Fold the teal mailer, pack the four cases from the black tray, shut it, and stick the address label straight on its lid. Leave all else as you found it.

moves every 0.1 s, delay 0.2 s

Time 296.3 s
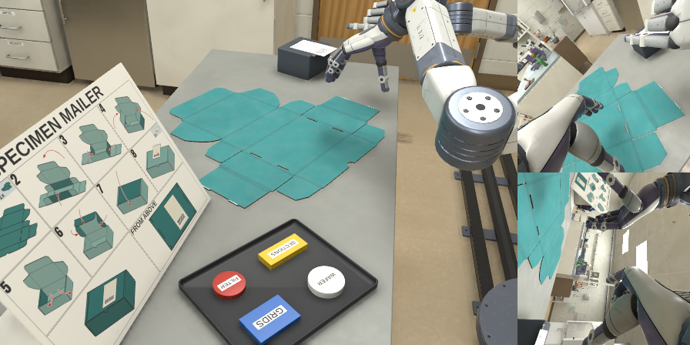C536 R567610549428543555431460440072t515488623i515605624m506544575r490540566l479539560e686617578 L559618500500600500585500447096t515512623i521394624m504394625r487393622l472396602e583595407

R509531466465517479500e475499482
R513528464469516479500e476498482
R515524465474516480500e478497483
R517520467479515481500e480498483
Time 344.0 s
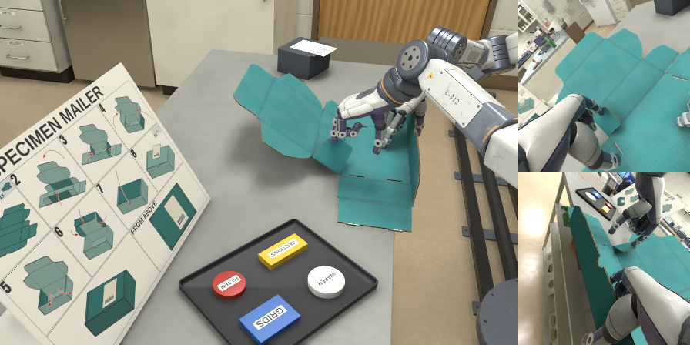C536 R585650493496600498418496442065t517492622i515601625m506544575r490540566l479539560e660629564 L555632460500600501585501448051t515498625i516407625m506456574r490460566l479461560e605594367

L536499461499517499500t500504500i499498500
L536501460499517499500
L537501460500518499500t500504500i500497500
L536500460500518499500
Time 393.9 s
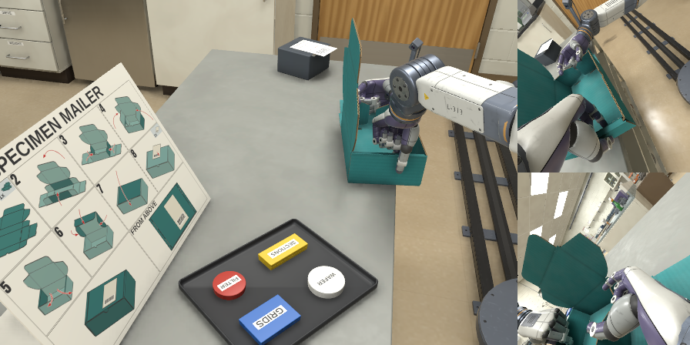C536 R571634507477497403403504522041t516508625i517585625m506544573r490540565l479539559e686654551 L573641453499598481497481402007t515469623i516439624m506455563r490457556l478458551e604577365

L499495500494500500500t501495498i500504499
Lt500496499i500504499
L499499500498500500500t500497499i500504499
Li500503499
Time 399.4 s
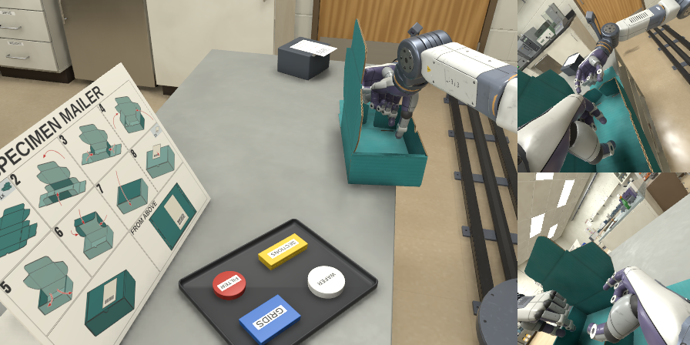C536 R571628509485514402401498515044t515506624i515587625m506544574r490540566l478539560e680647559 L575635473500600499511499401019t515477624i516429625m506457574r490460566l479461559e601577372

R498496507518491504500 L500531500
R498494506519491505500i500501500 L499517500t500503500i500497500
R499494506518492505500 L500513499i500498500
R499495505518492504500t500499500 L501510499
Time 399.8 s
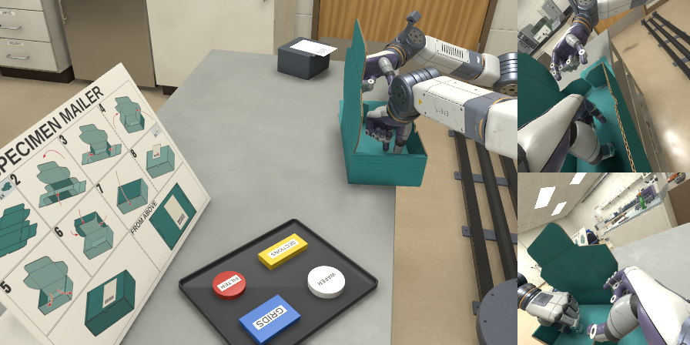C536 R570627512495538408401489500045t515506625i515588625m506544574r490540566l478539560e674640565 L574648473500600500511500401022t515479624i515427625m506456574r490460566l479461559e600582374

R498496506518492504500 L501510499
R497496506518491504500
R497496506518492504500 Lt500501501i499498501
R498496505518492504500i500501500 Lt500501501i499497501
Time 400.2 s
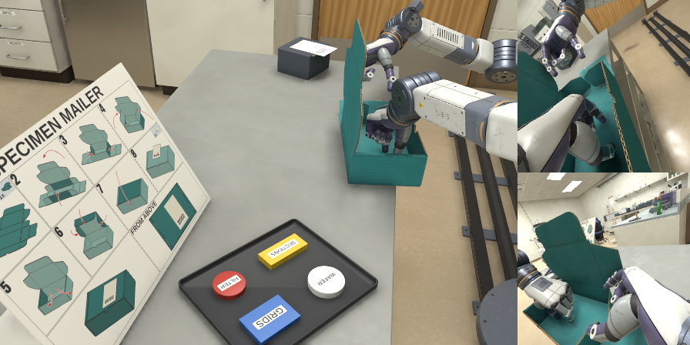C536 R570626515502560420402484486046t515505625i515588625m506544574r490540566l478539560e668632568 L574649474499600500511500401023t515480624i515428625m506456574r490460566l479461559e600582374

R498496505518492504500
R498496505518491504500t500499500 Lt501502500i500496500
R498497504518491504500
R498497504518492504500i500501500 Li500495500
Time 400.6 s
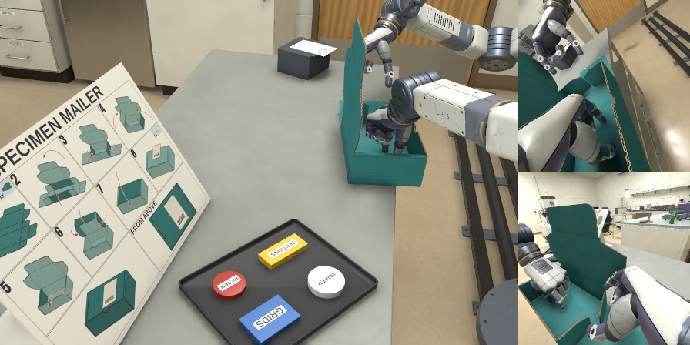C536 R570625517506578438406484470046t515505625i515589625m506544574r490540566l478539560e663624571 L575649474499600500511500401022t515480624i515428625m506457574r490460566l479461559e600582374

R498497504519492504500
R498496505518492505500t500499500 Li499495501
R498496504518491505500 Li499495501
R498497504518491504500
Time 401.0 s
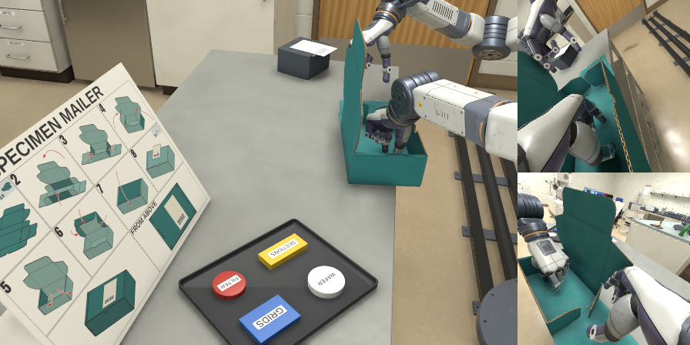C536 R570624520506592461411487456047t515504625i515590625m506544574r490540566l478539560e658618572 L574649474499600500511500401023t515480624i515427625m506456574r490460566l479461559e600583374

R498498504518492504500 Li500494501
R499499504518492504500t500499500i500501500 Lt501503501i499494501
R499499504518492504500 Li499493501
R499510503515493503500
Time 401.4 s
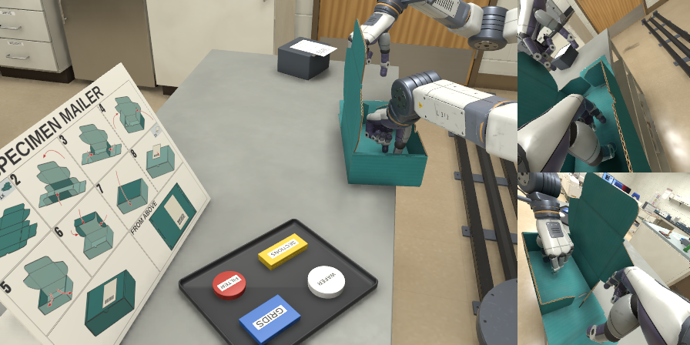C536 R570623522503599485418494443048t515504625i515590625m506544574r490540566l478539560e655612572 L574649474499600500511500401023t515480624i515427625m506456574r490460566l479461559e600583374

R498530502508496502500 Lt501503501
R500543499503499501500
R502542494501502500500 Lt501504501i499493501
R505529485500505500500
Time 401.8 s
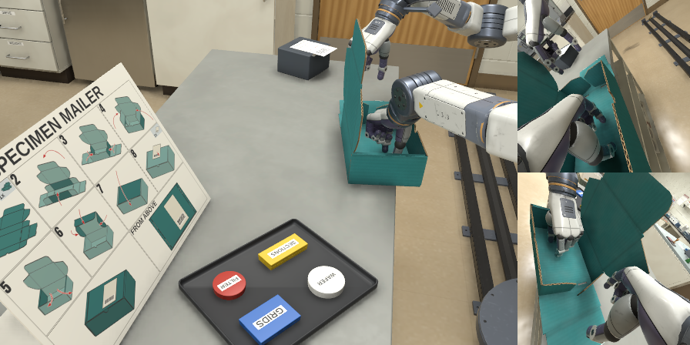C536 R570632523500600500422500438049t515503625i515591625m506544574r490540566l478539560e656614572 L574649474499600500511500401023t515480624i515426625m506456574r490460566l479461559e600583374

R507515476500509500500
R506504470500512500500
R502501468500514500500e491503489
R496501468500516500500e486501485 Lt501504501
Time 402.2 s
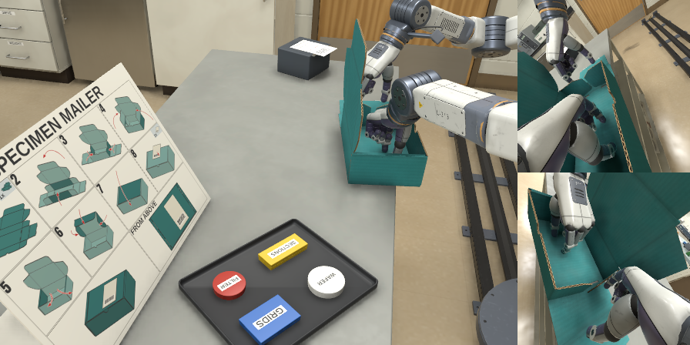C536 R572639515500600500415500447049t515503625i515591625m506544574r490540566l478539560e657619570 L574648474499600500511500401024t515480625i515426626m506457574r490460566l479461559e600583374

R490501470500518500500
R485501474500519500500
R482501478500520500500i501501500
R487489487500516500500 Li500495500
